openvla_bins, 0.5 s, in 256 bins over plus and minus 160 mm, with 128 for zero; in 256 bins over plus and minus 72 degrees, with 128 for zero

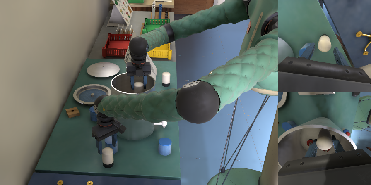R -3 -29 1682, 0 86 52, 100 -5 9, 46. L -134 231 1477, 0 86 52, -76 34 -56, 63. Base. Camera 1058, 0 -86 -52

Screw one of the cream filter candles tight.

128 128 128 128 128 128 85 128 134 132 128 128 128 146 128 128 128
